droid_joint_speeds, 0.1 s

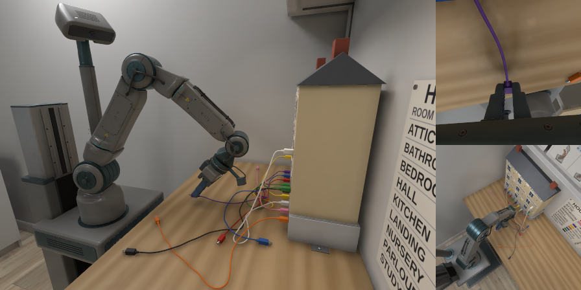R joints -14 26 -2 108 4 84 -165, 392 88 918, -61 -8 -79, -3 -99 13, 11. Torso joints 435. Base. Camera 680 -521 1268, -31 91 -26, 95 32 -2

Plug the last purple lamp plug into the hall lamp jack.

[0.15, -0.16, -0.07, -0.22, 0.35, 0.31, 0.31, 1.00, 0.000, 0.000, 0.000, 0.00]
